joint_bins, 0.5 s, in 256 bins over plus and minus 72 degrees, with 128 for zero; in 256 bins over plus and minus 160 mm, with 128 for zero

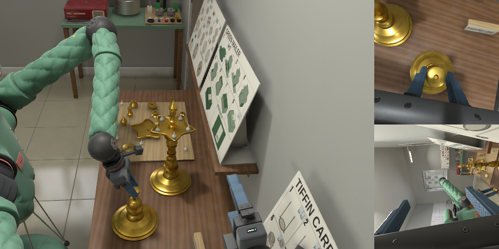R joints 128 79 -98 63 0 98 -160, 624 -750 534, 15 99 7, 17 4 -99, 110. L joints 126 -4 -99 110 95 -71 -80, 513 -324 172, 41 -10 -91, -24 -97 0, 38. Torso joints 465. Camera 338 -1176 1087, 31 74 -59, 94 -34 5

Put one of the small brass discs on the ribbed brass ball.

128 128 128 128 128 128 128 255 126 126 124 130 123 131 132 64 128
